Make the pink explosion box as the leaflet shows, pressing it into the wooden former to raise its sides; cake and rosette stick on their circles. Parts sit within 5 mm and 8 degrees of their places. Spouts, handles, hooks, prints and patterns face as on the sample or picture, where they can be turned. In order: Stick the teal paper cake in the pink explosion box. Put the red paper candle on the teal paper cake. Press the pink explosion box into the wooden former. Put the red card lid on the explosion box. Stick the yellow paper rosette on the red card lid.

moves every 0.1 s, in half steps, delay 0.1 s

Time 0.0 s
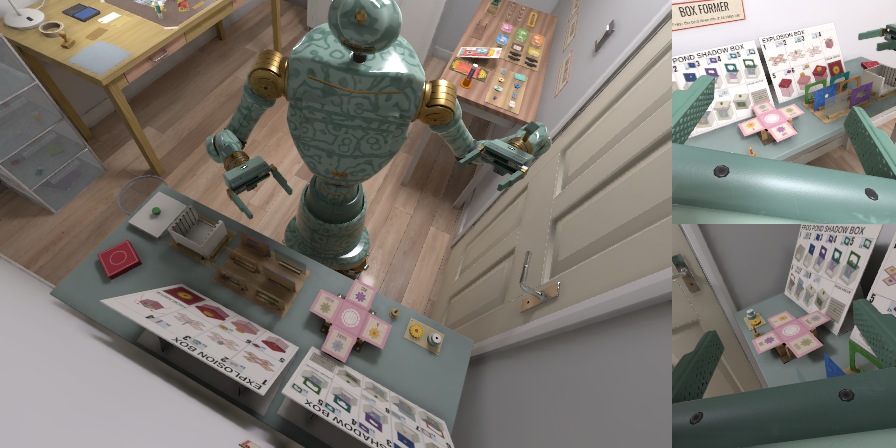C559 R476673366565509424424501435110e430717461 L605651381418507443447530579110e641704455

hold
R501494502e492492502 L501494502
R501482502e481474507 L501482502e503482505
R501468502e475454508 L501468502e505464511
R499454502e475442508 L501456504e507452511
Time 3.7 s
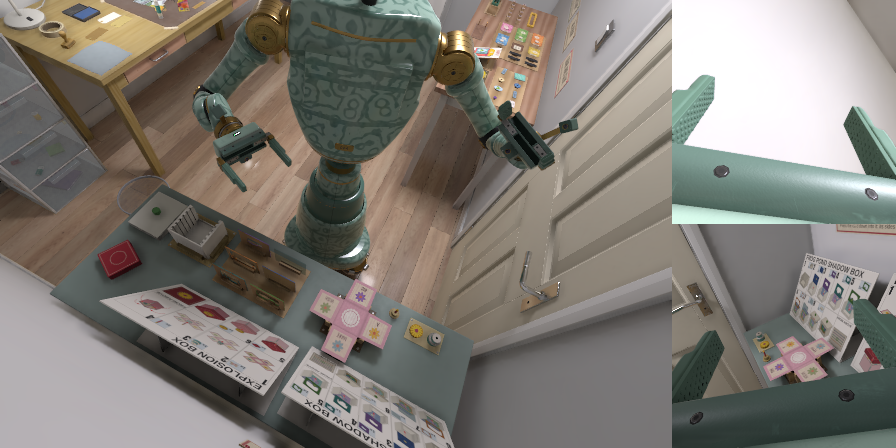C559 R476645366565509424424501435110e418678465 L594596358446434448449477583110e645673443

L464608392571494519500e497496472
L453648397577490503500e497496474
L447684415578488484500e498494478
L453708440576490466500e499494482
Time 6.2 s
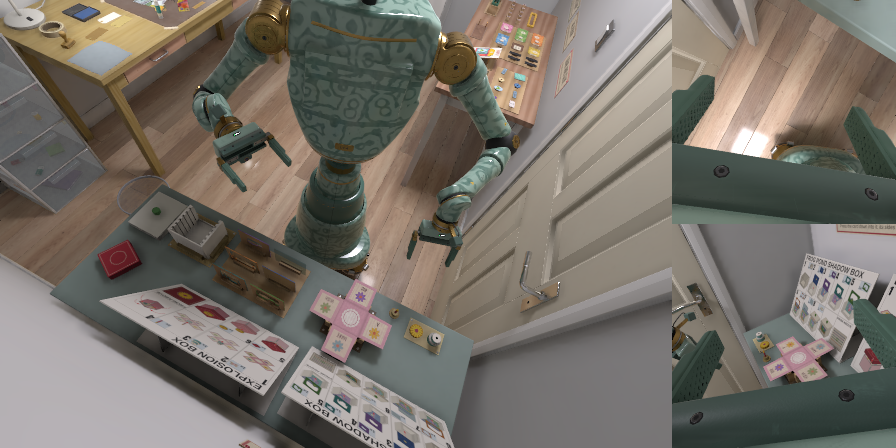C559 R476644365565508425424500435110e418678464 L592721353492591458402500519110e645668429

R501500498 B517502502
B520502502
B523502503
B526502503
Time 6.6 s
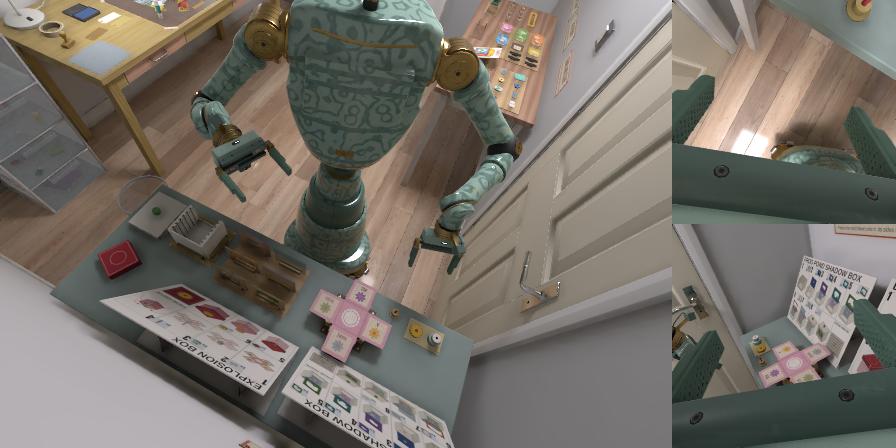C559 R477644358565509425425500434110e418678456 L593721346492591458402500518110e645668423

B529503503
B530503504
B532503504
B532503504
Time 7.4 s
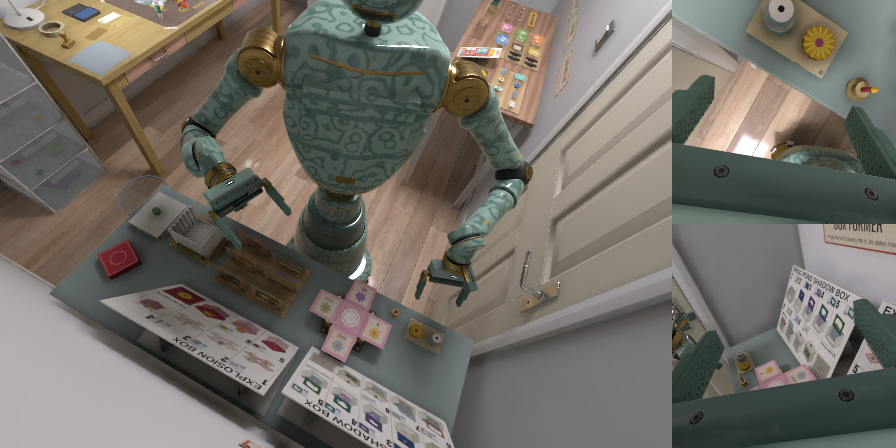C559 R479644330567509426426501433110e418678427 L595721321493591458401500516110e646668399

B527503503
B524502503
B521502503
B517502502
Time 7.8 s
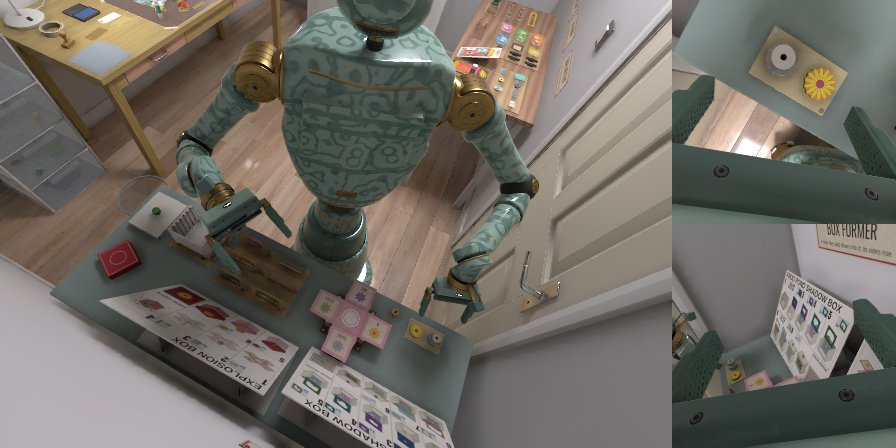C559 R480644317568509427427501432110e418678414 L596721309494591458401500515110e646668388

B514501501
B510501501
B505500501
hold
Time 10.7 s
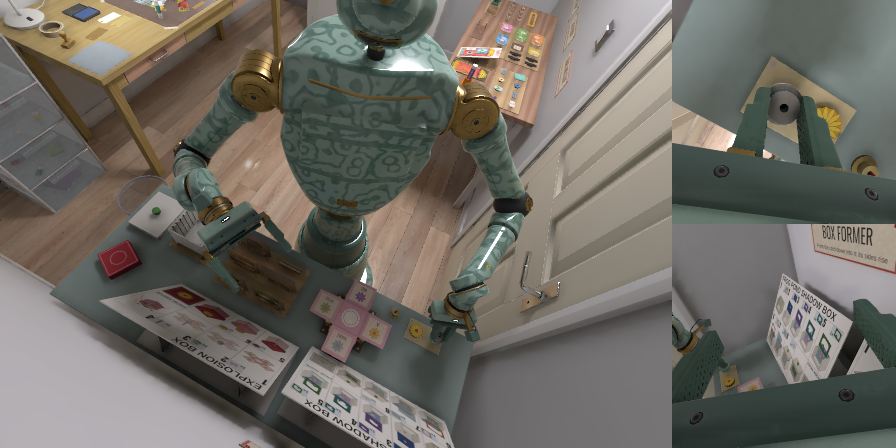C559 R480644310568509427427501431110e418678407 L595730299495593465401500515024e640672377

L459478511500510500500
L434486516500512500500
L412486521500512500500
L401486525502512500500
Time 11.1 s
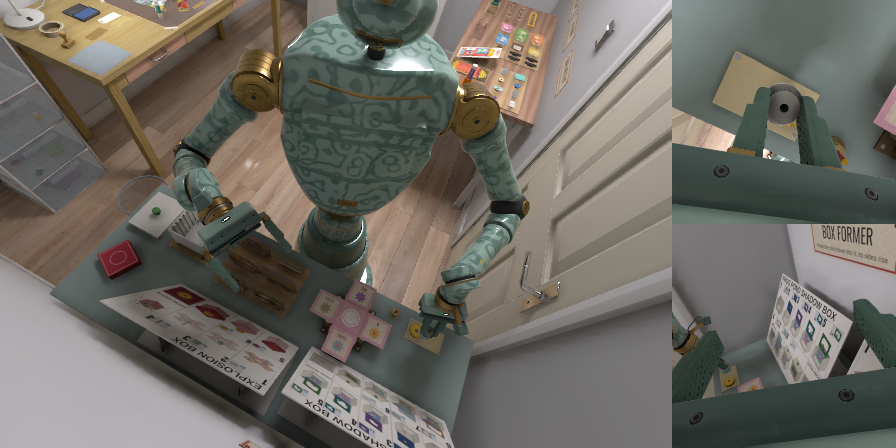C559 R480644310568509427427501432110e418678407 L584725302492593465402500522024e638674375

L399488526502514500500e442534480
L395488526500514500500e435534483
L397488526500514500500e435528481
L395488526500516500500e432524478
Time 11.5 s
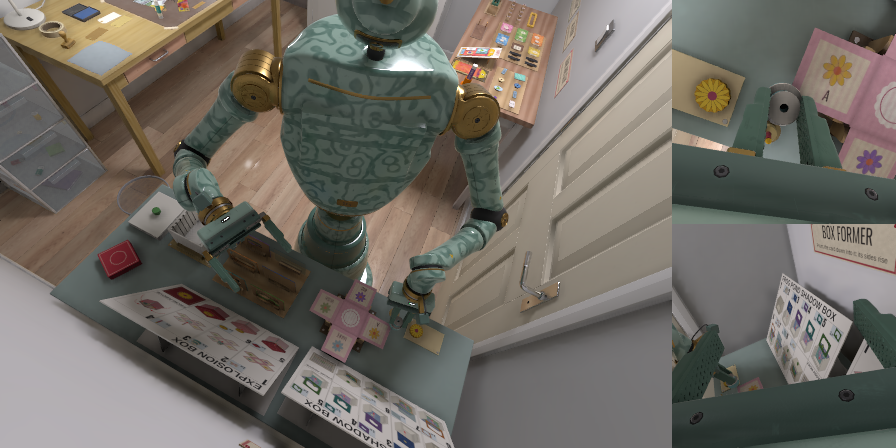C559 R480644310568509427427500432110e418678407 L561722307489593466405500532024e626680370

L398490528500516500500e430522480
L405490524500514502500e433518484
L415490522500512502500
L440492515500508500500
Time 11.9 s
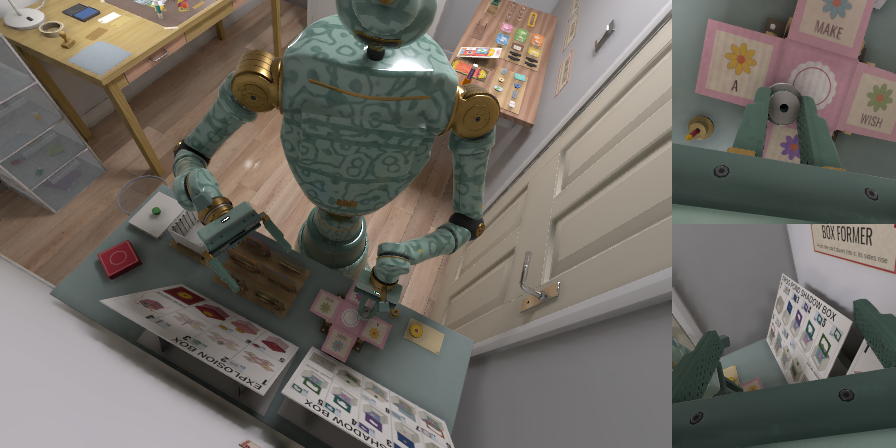C559 R480645310568509427427501432110e418678407 L539720313485593468409500542024e611685366

L463494510500506500500
L483498506
hold
hold
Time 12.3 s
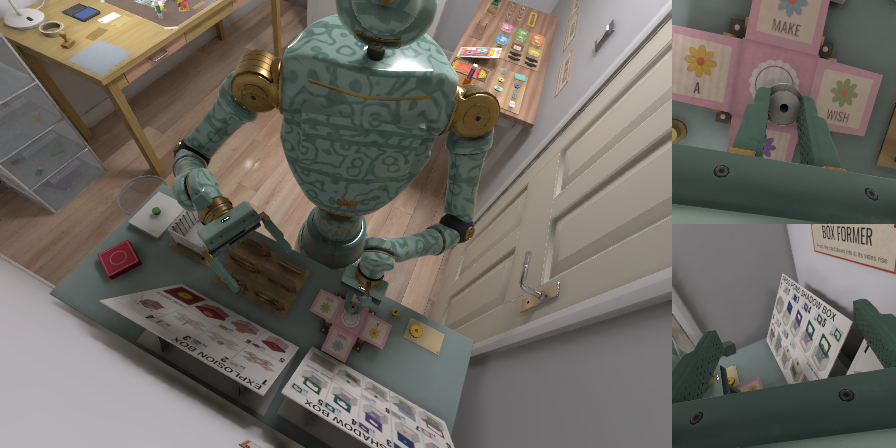C559 R480644310568508427427501432110e418678407 L532719315484593468411500546024e603686364

L503508493
L503516487
L503520485
L503522485
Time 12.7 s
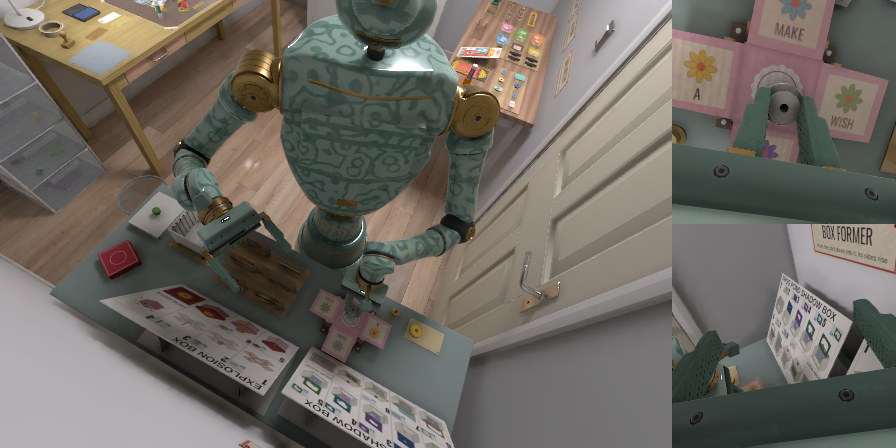C559 R480644310568509427427501432110e418678407 L533721313484593468411500546024e604686364

L502520491
L500518498
L500516500
L500512500
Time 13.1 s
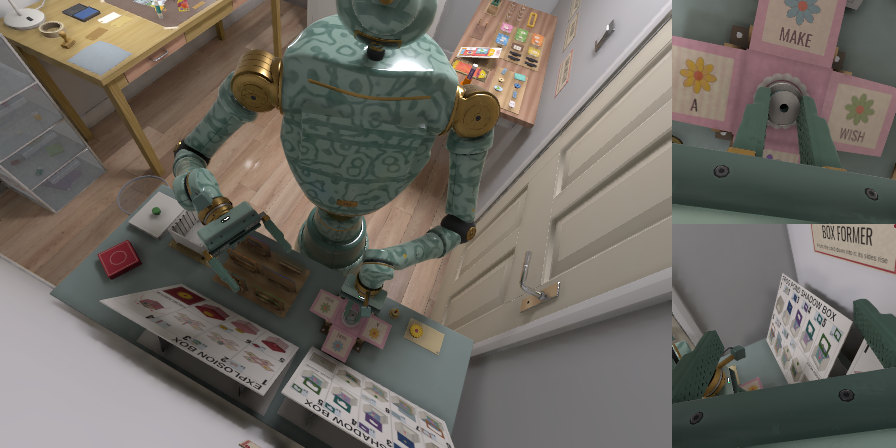C559 R480644310568509427427501432110e418678407 L533726311484593468411500546024e604686364

hold
L500504502
hold
hold
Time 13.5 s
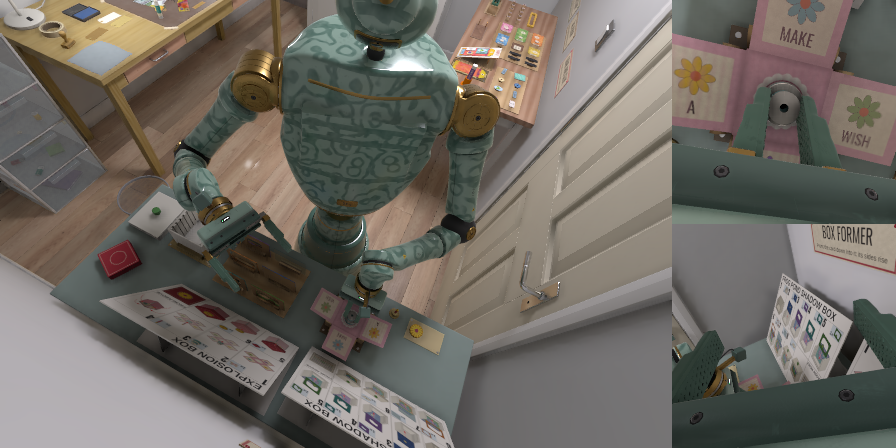C559 R480644310568508427427501432110e418678407 L533726311483593468411500546023e604686364

hold
L500500502
L500494502
L500492500
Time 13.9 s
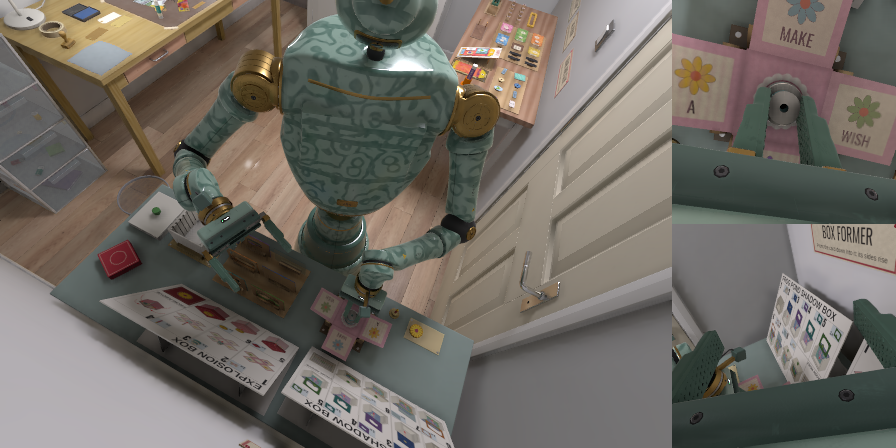C559 R480645310568509427427501432110e418678407 L533726311483593468411500546023e604686364

L500492500
L500492500
hold
hold
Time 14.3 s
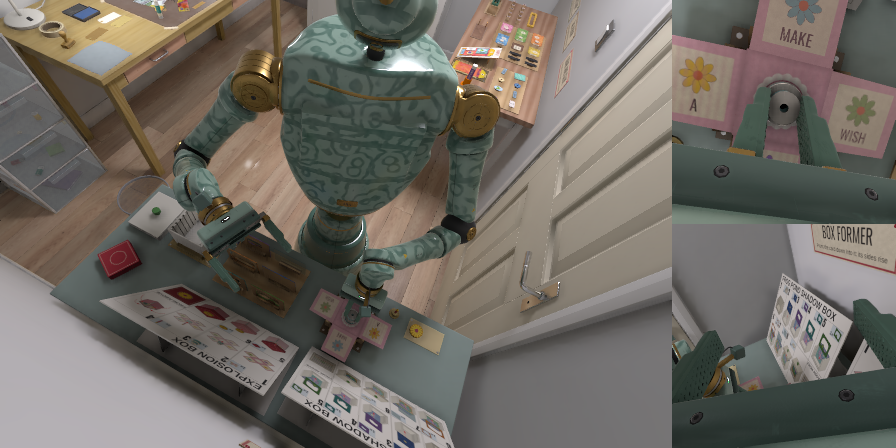C559 R480644310568508427427501432110e418678407 L533725311484593468411500546023e604686363

L500500502
hold
hold
L500504500
L500508500500500500522
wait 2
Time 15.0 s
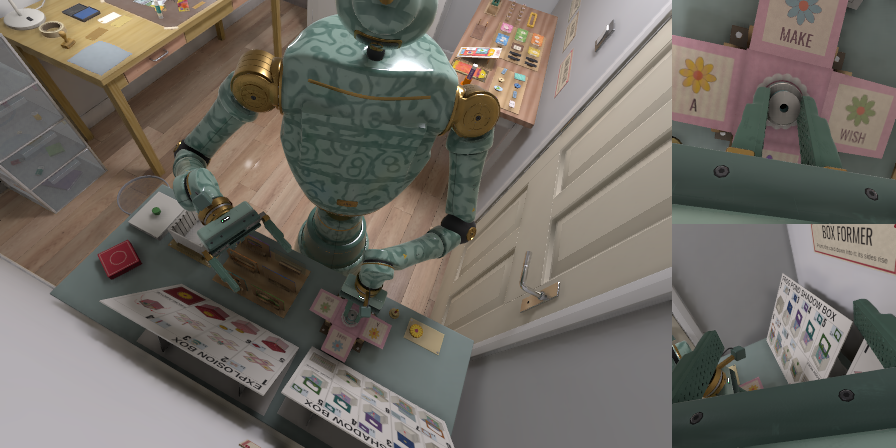C559 R480644310568509427427501432110e418678407 L533726311483593468411500546038e604686363

hold
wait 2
L503488503
L506474509
L515464515500498500500e510502508
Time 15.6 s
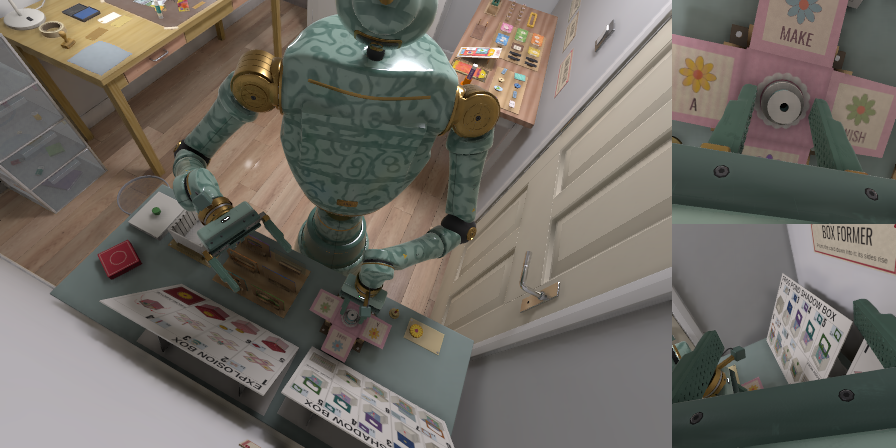C559 R480645310568509427427501432110e418678407 L533725311484593468411500546045e605686364

L529462520e519502514
L554480521502494500500
L578504520503490497500
L594518519503488497500
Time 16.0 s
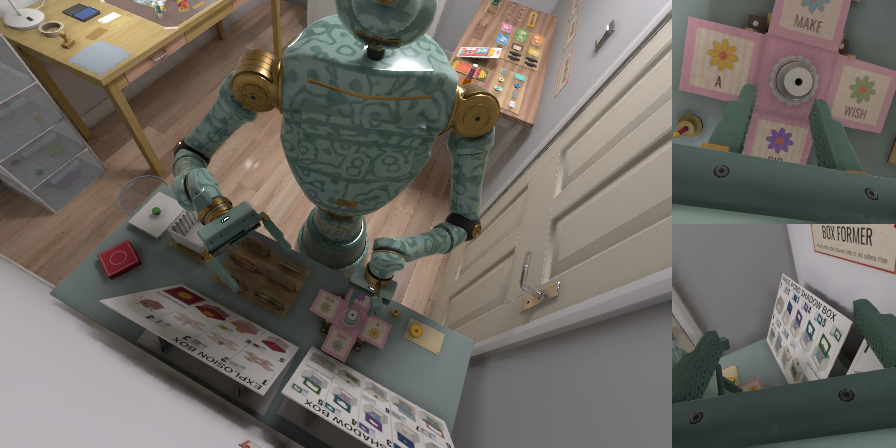C559 R480644310568508427427501431110e418678407 L540718315484594468410500544045e610686366

L600522520503488497482
L596520518505488497500e574480541
L585518517506490499500e562480540
L560514512504492499500e545482527
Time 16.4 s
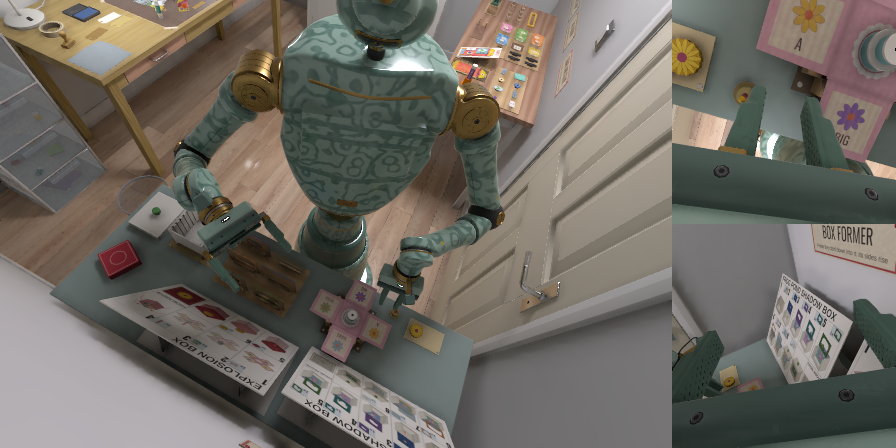C559 R480644310568508427427501431110e418678407 L561722319489595470406500535027e627682375

L536508507
L517504504
hold
L500500500
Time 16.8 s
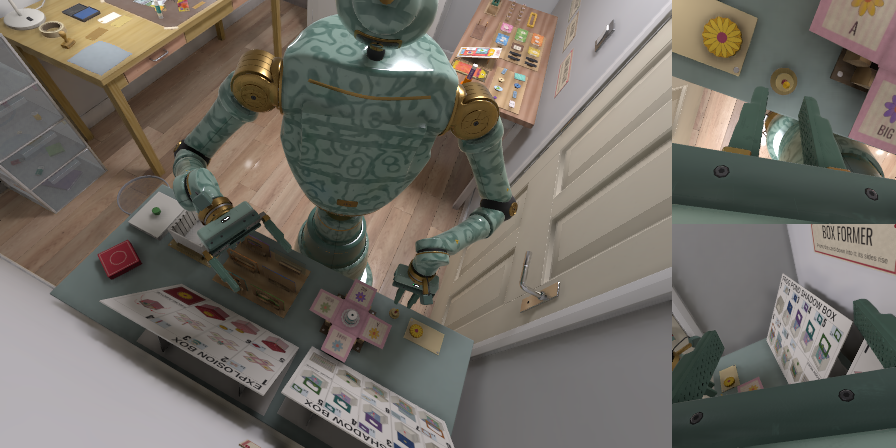C559 R480644310568509427427501431110e418678407 L570725321490595471405499532027e634679379

hold
hold
L500506498
L497516497
L495528495500498498500
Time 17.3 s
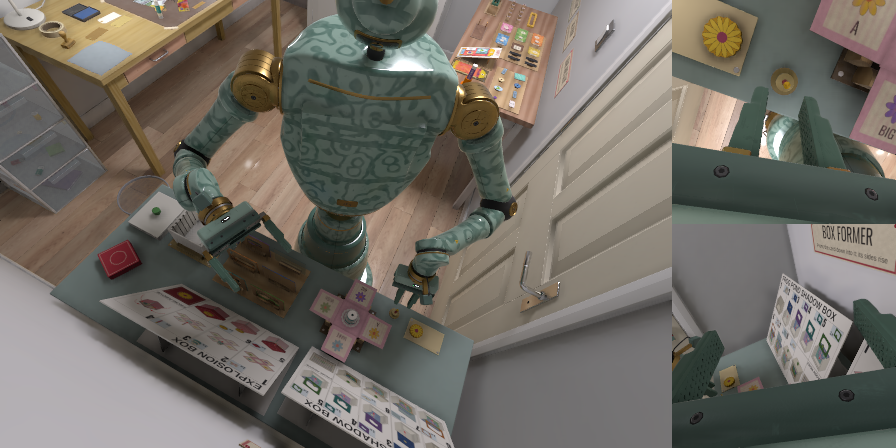C559 R480644310568509427427501432110e418678407 L570725321490595471405500532027e634679379

L492536493
L494536491
L496530491
L499524494
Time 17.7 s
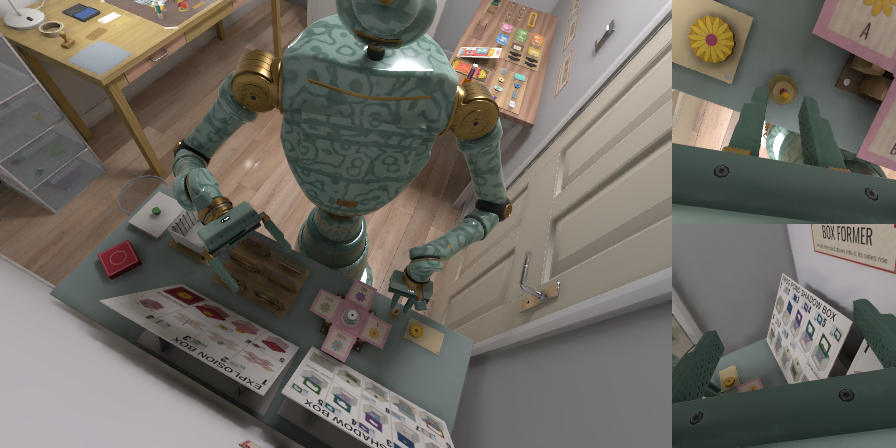C559 R480644310568509427427501432110e418678407 L569733319491595471405501531027e631681379

L499518496
L500508498
hold
hold
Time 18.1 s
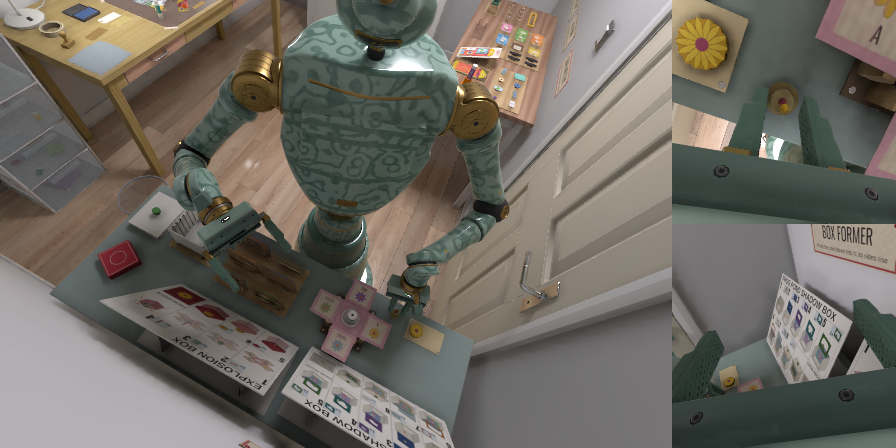C559 R480644310568509427427501432110e418678407 L568737318491595471405500531027e630682379

L500500500500500500479
hold
hold
hold
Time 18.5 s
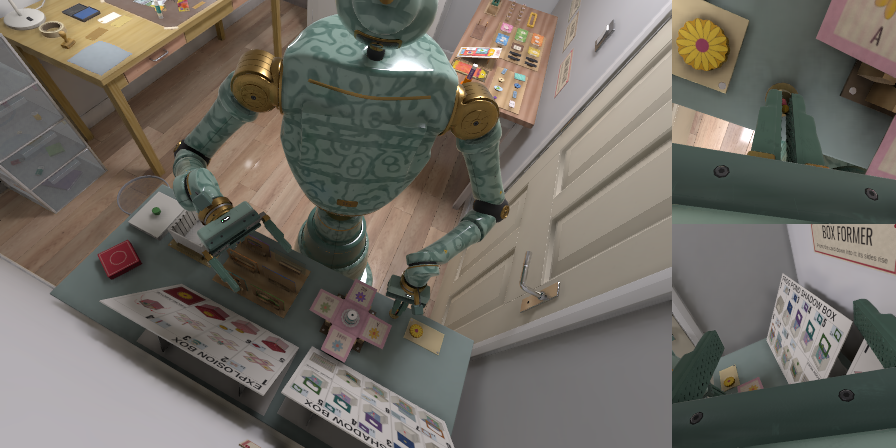C559 R480644310568509427427501432110e418678407 L568737318491595471405500531006e630682379

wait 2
L500488500
L500474500
L498458500
L494444501e500496490
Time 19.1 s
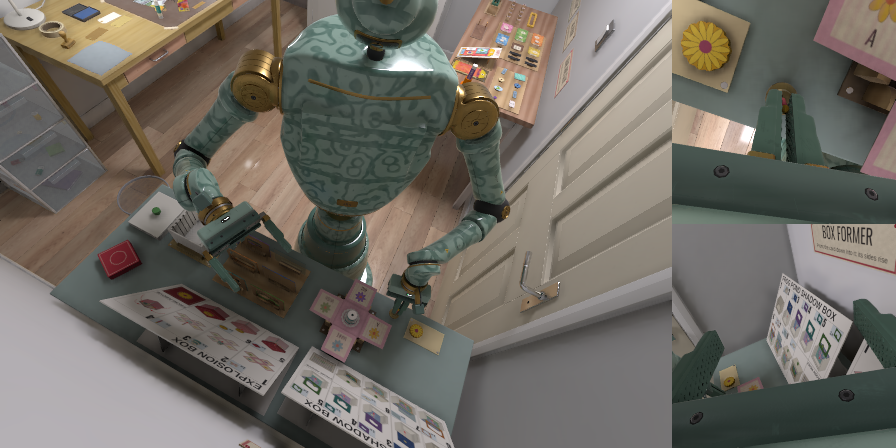C559 R480644310568509427427501432110e418678407 L568734318491595471405500531006e630681378

L484440499500504500500e492498483
L471442496500508500500e482500473
L450454494500510500500e464508465
L429468493500512500500e444514459
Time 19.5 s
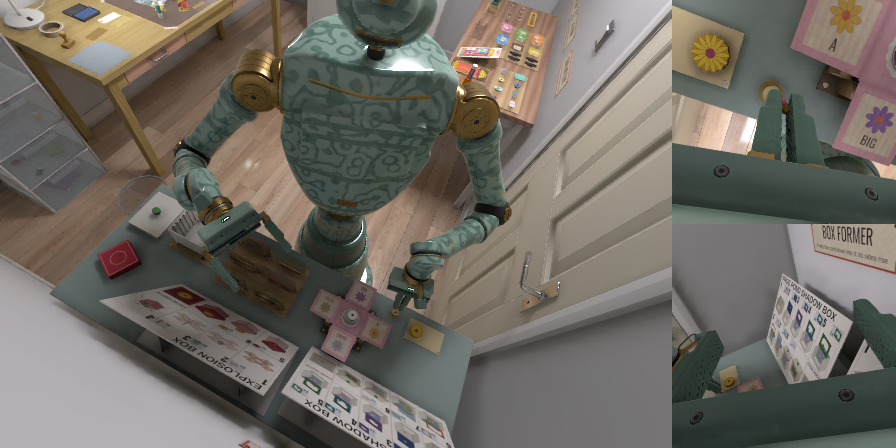C559 R480644310568508427427501432110e418678407 L565722318490595471406501534006e629680375

L414478490502510500500e428516458
L408486491502508500500e420514462
L414490492500508500500e425510467
L427494491498508500500e437506473
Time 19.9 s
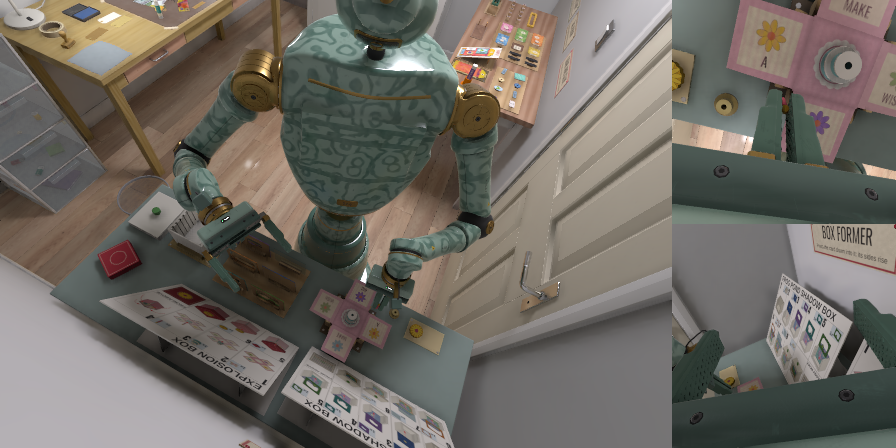C559 R480644310568509427427501432110e418678407 L547716316488596473409500541006e614684366

L448496495500506502500e455504483
L469496498500504502500
L485496499
hold
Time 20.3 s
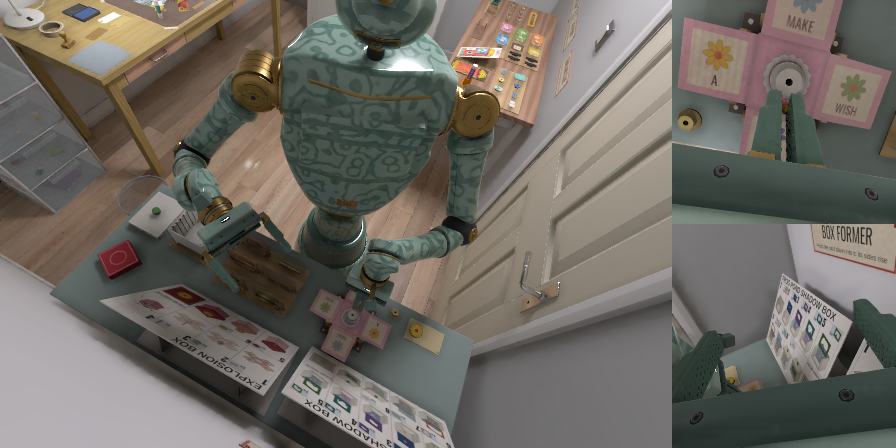C559 R480645310568509427427501432110e418678407 L535715314487595473411500545006e604684361

hold
hold
L497504495
L495506487500502500500
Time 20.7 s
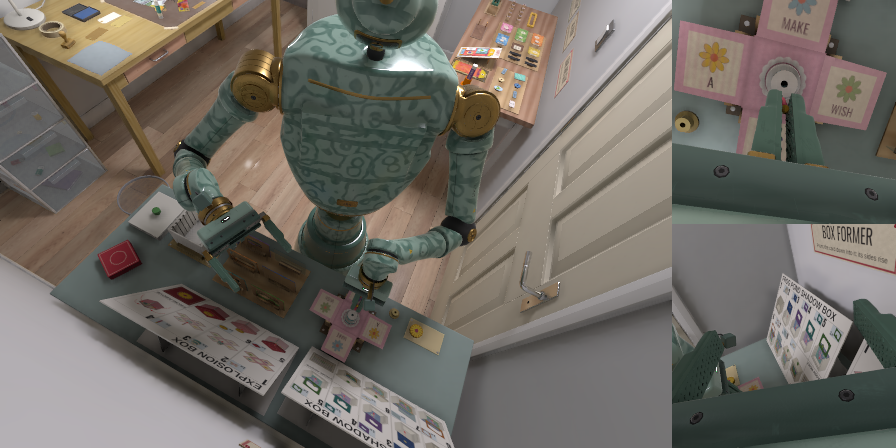C559 R480644310568509427427501432110e418678407 L534715314486595473411500545006e603684361

L493506487
L494508489
L496510493
L500512498
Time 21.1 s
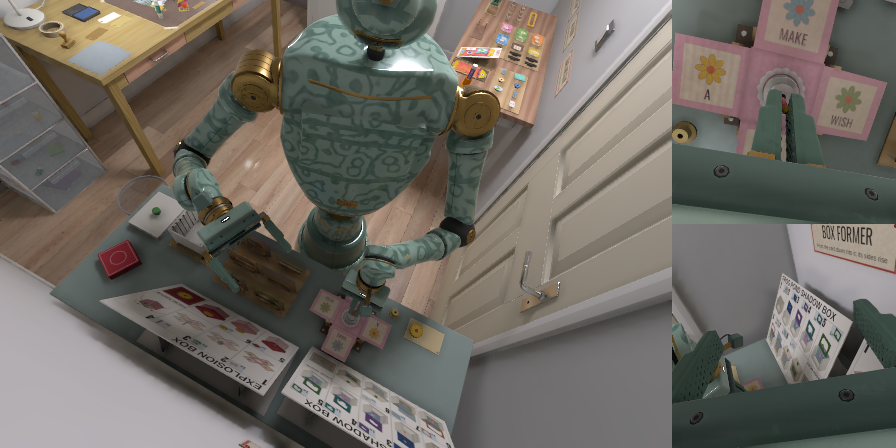C559 R480645310568509427427501432110e418678407 L533717311486595473411500546006e602684360

L500512500
L500510500
hold
hold
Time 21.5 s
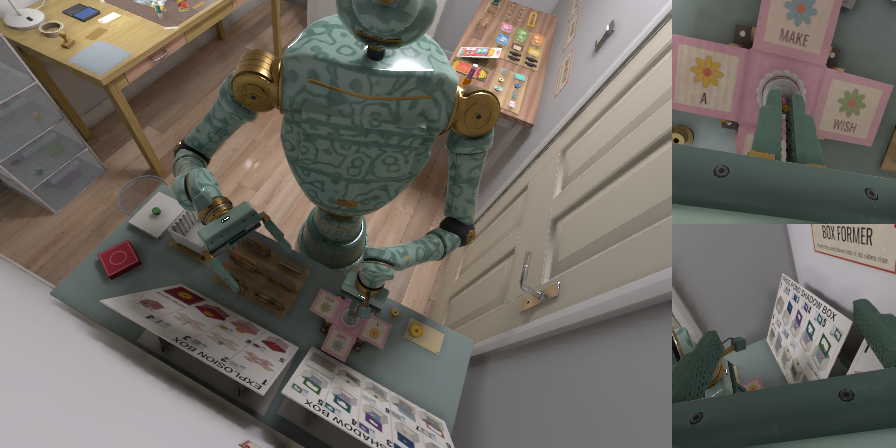C559 R480644310568509427427501432110e418678407 L533720311486595473411500546006e602684360

hold
L500504502
L500510500
L500512500
L500512500
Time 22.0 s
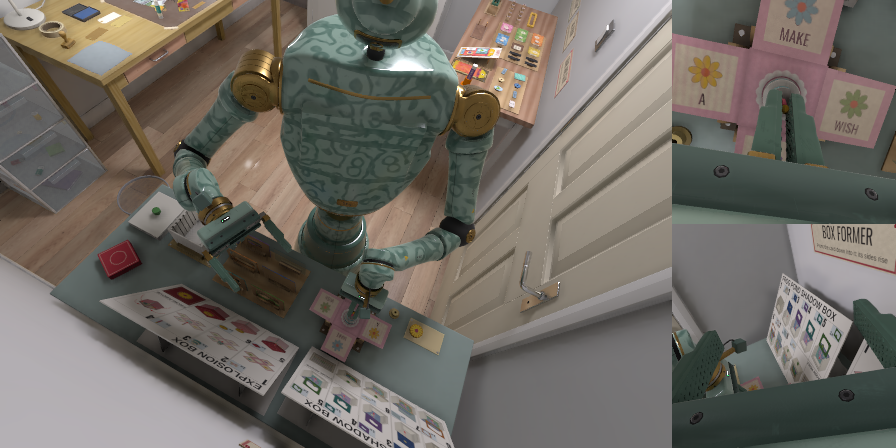C559 R480644310568509427427501432110e418678407 L533721311486595473411500546006e602684360

L500512500
L500510498
L500508500
hold
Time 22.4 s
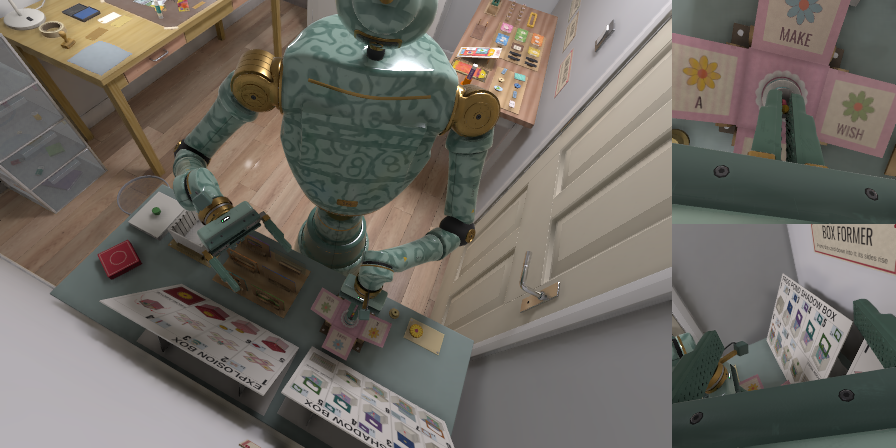C559 R480644310568508427427501432110e418678407 L533723311486595473411500546006e602684361

hold
hold
hold
L500500500
L500496500
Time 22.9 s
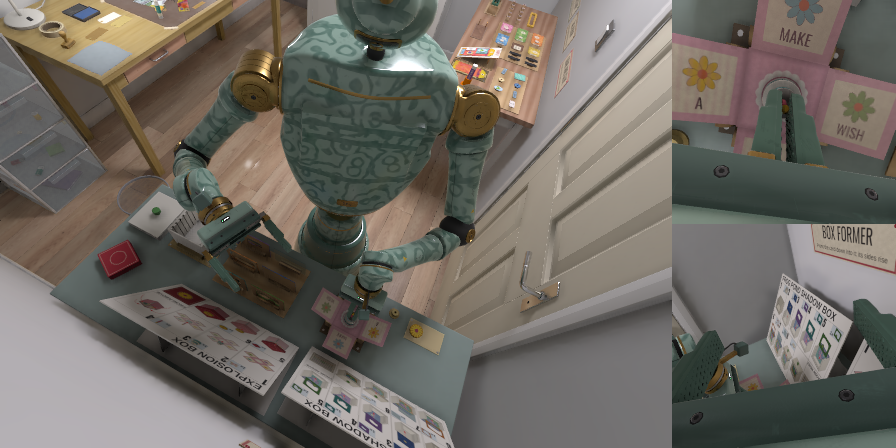C559 R480644310568508427427501432110e418678407 L533723311486595473411500546006e602684361

L500492500
L500492500
hold
hold
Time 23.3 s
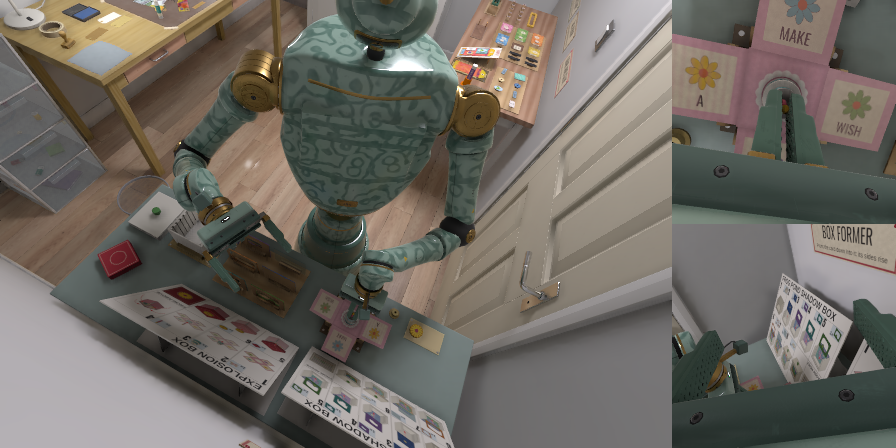C559 R480644310568509427427501432110e418678407 L533722311486595473411500546006e602684360

hold
hold
L500502502
L500506502500500500538
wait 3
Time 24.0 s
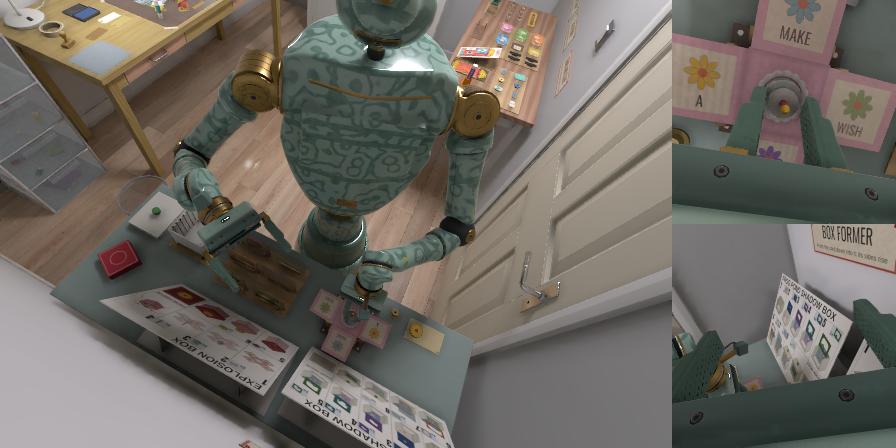C559 R480644310568509427427501432110e418678407 L533723311486595473411500546044e602684361

L500500500
hold
L500500500
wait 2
L500506502507500496500
L500516502515500493500
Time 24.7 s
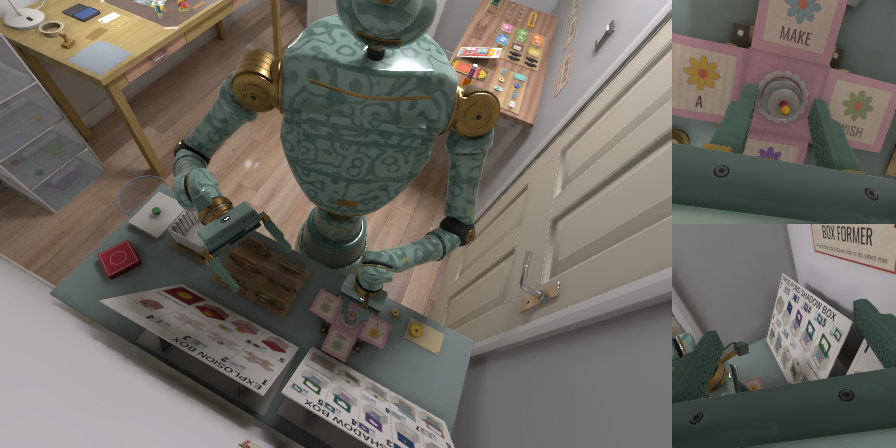C559 R480644310568509427427501432110e418678407 L533723311487596474411500546044e602684361

L500522500522498489500
L502528502530498486500
L501528504528500486500
L501526504522500489500
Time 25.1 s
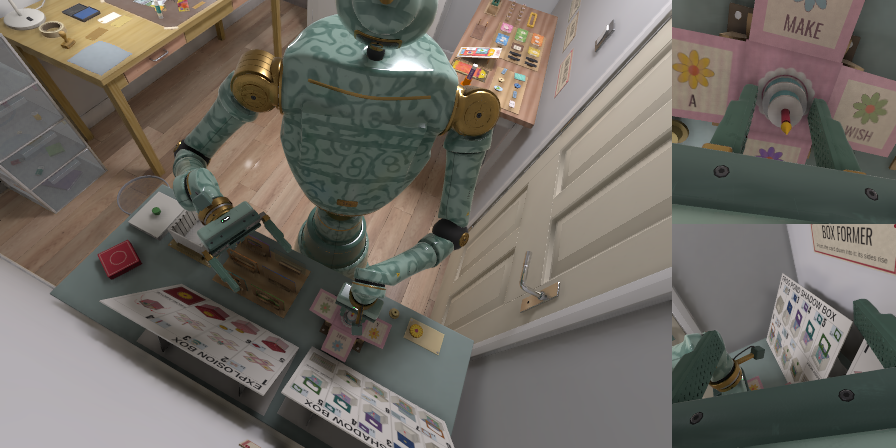C559 R480645310568509427427501432110e418678407 L533729311496600492411500546044e596683357

L500528502513500493500
L500532500
L502534500
L502540502
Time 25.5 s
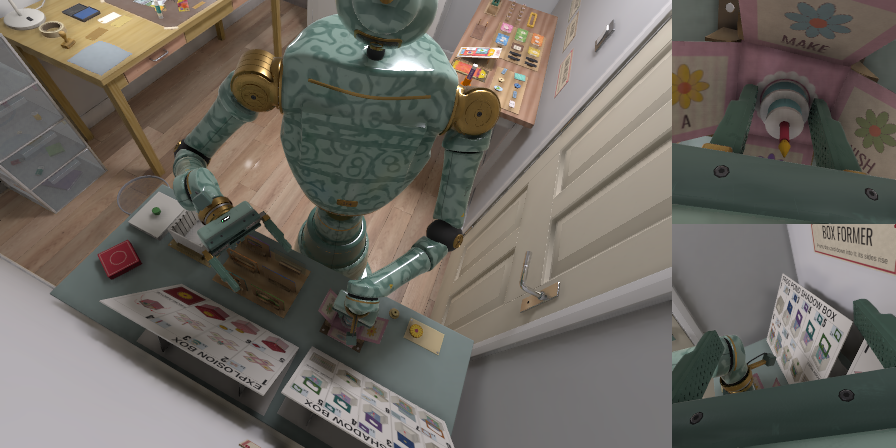C559 R480644311568508427427500431110e418678407 L533734312500600500411500546044e591681354

L500538500
L500528500
L500518500
L500514502
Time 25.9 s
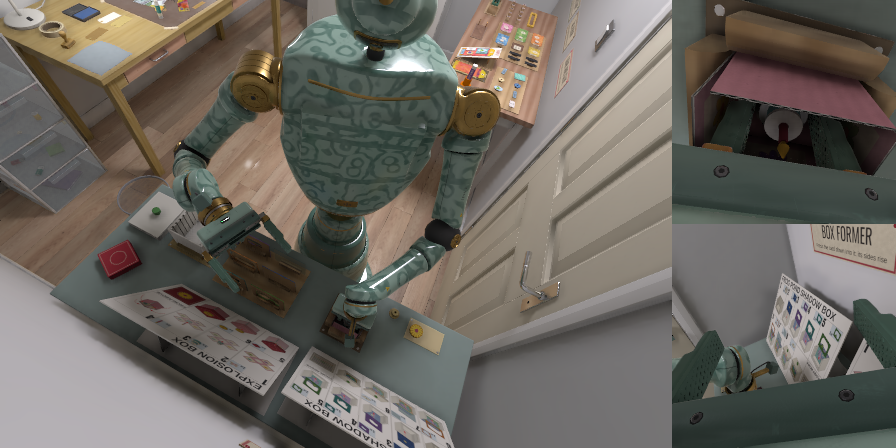C559 R480645310568509427427501432110e418678407 L533742311500600500411500546044e590682355

hold
hold
hold
hold
R490506502504502499490 L500500502
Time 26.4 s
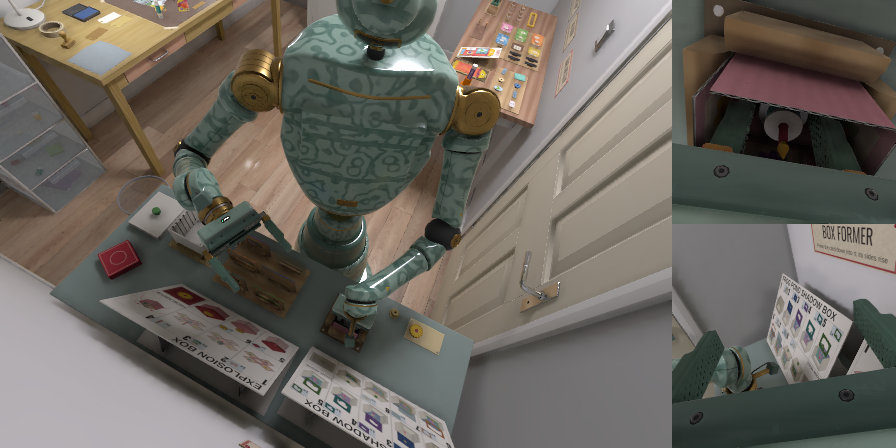C559 R480644310568508427427501431110e418678407 L533742311500600500411500546044e590682356

R478514503510504500500 L500484502e499504504
R461526508516506501500 L500456502
R444540514523510501500 L500430500
R432548518529512500500 L500418500
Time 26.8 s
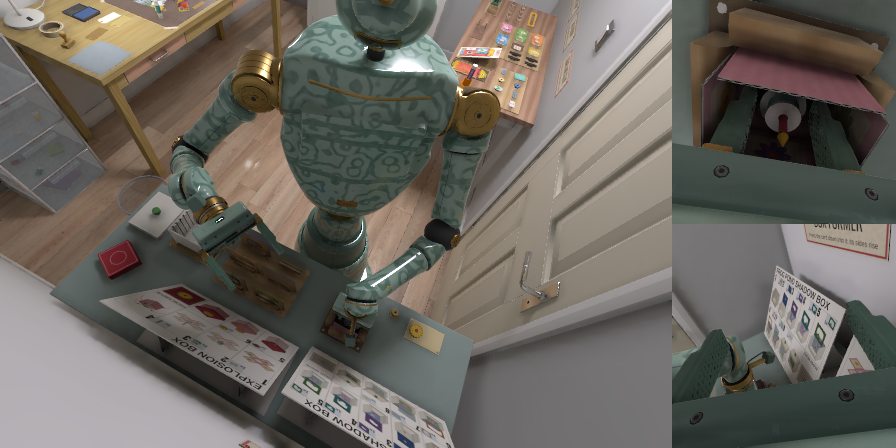C559 R475648311566514426425506434100e416677410 L533737312500600500411500546044e590683356

R428550519531514502500 L502418500
R431550521531516502500 L510432498500498500500
R434548524531516502500 L522450497496496501500
R436546528531518500500 L545478499492490502500
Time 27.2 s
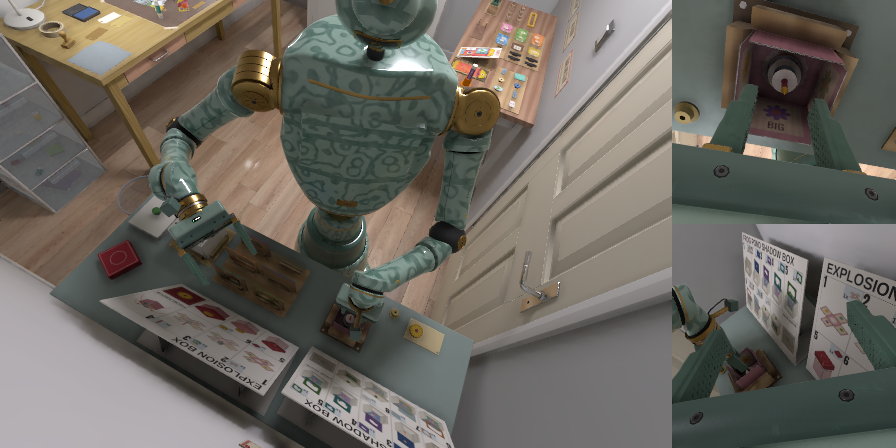C559 R460659315558531425419519445100e411671421 L534721311500600499411500545044e593680352

R439546531531518500500 L565502496490484502500e555512527
R438548534529518502500 L581516495486480503500e566518543
R431550533529520502500 L591520493484478503516e576514549
R429550533529522502500 L597522494484476503500e581508552
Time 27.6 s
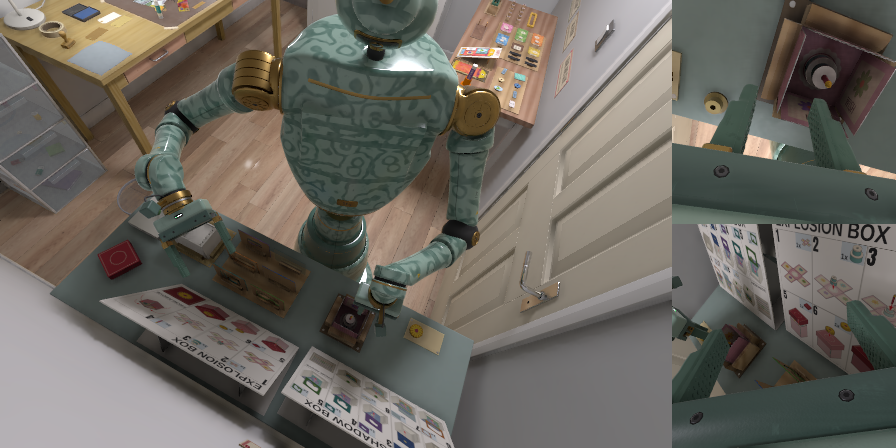C559 R446669322549547427413530461100e410666431 L547720311498600491406501535044e604682357

R429548531527522502500 L597522494484478503500e579500553
R431548529527524502500 L595522494486480503500e574494552
R428550528527524502500 L595524494486482503500e570490551
R430548527525524503500 L583524495486482503500e559488547
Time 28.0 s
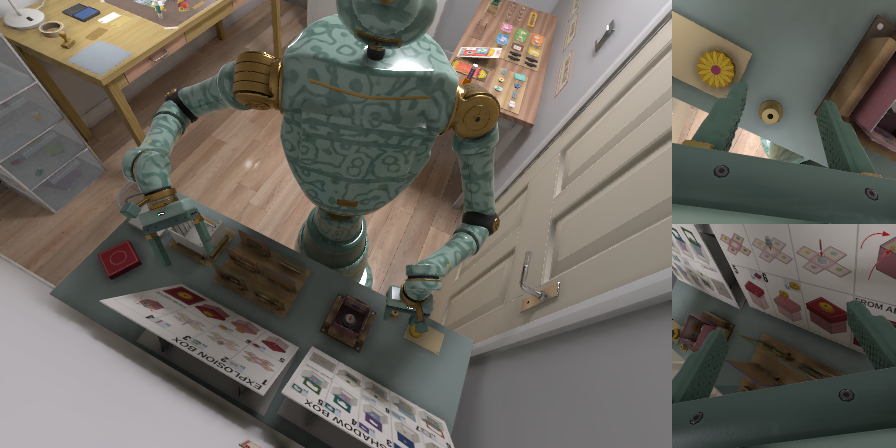C559 R431680329536562431408535483100e409662438 L568725309498598480402501518060e622682369

R428548528525526503500 L568524494486482503500e546490541
R429548529524526505500 L544520497490486502500e527494531
R429548529524526505500 L524514499492490502500
R429548529524528505500
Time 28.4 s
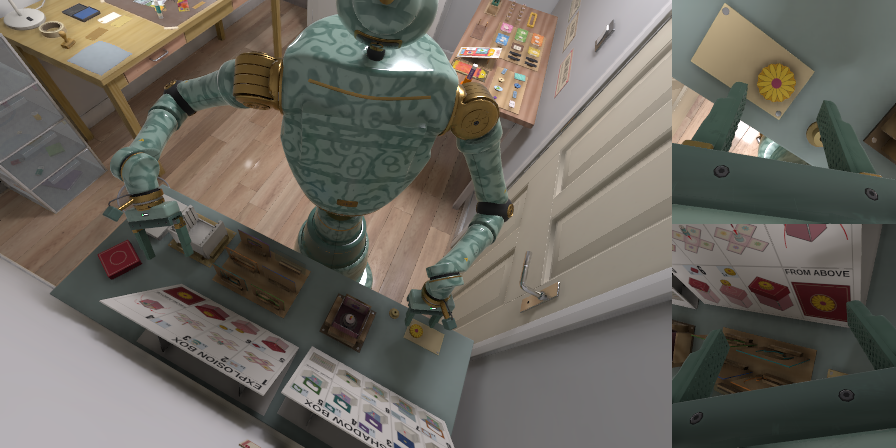C559 R415690335523575438406534507100e409659441 L582730308498596471400500506060e632680378

R429548529522528506500 L502502500
R429546529520528506500
R431546529520528506500
R434542528518528508500
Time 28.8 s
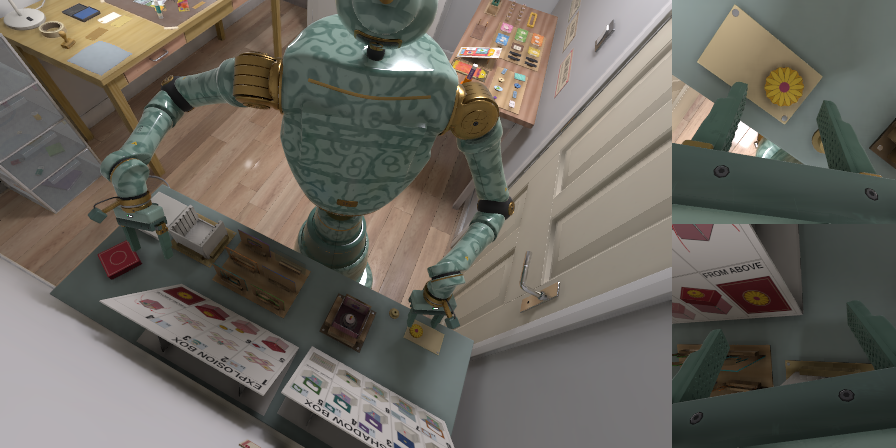C559 R399701341508585448410528532100e408656442 L584731308499595469400500504060e633680379

R436540528518528508500
R434540528516530509500e498504490
R434540528514530509500
R429544531514530509500
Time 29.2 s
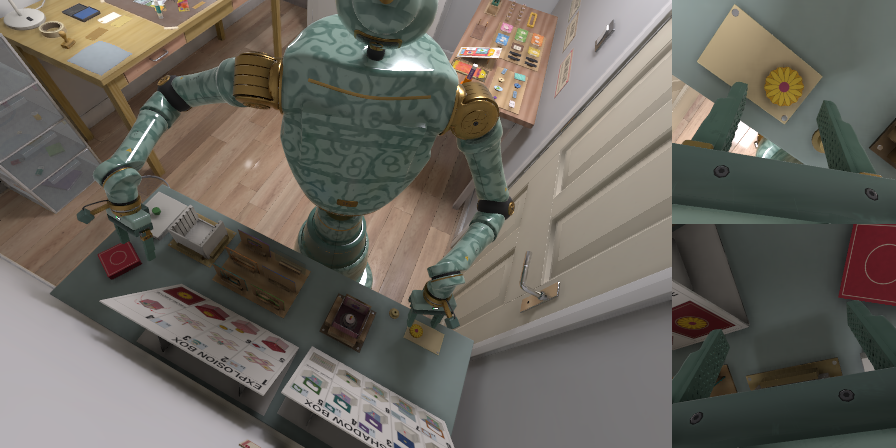C559 R385710347493591459418518554100e406656440 L584731308499595469400500504060e633680379

R427546530515530511500
R431544529513528512500
R438538527510524510500e486490481
R456526522508518507500e480478484
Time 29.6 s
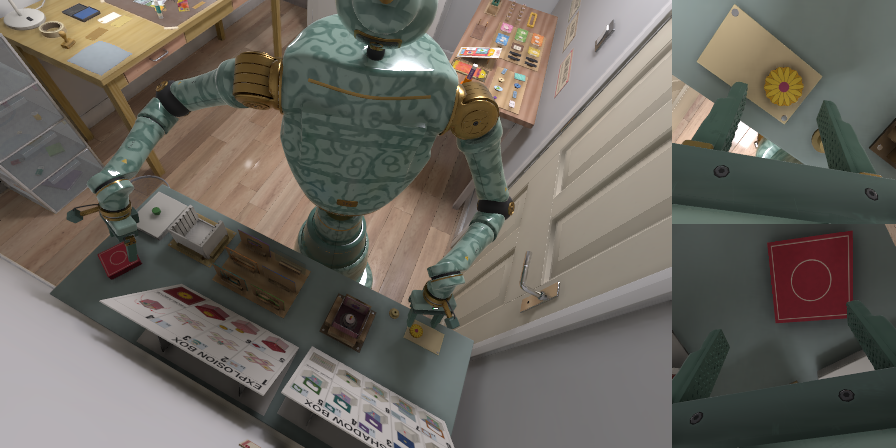C559 R369721354479594472431506573100e406657436 L584731308499595469400500504060e633680379

R472514514505512505500e487484488
R489506504503506503500
R498500500
hold
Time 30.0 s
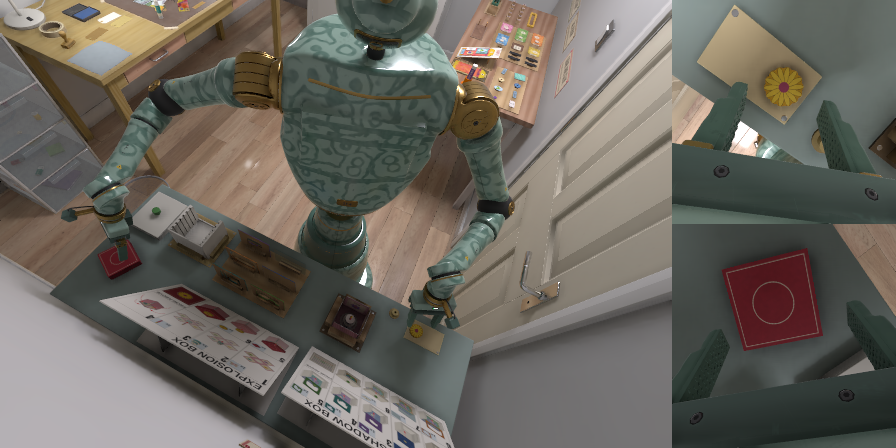C559 R362725357473594479439500579100e403654434 L584731308499595469400500504060e633680379

hold
R497510495
R493522487
R489534478
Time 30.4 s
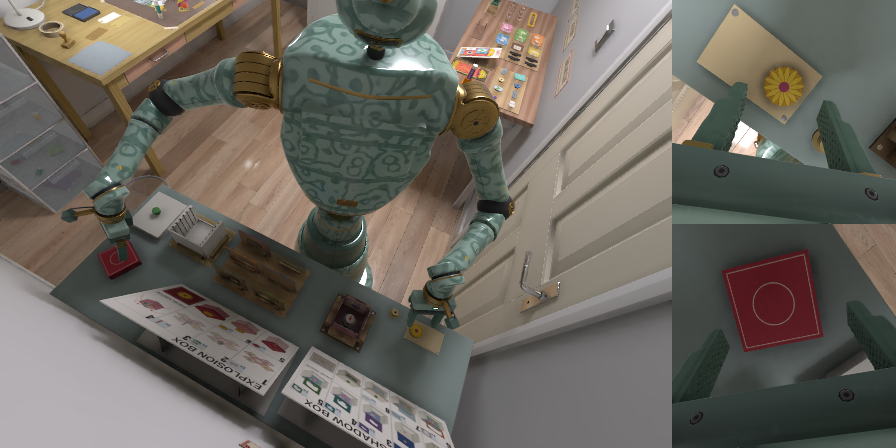C559 R362726357473594479439500579100e403655433 L584731308499595469400500504060e633680379

R486544472500498500500
R487544476
R488538484e502516469
R492530491e499508478
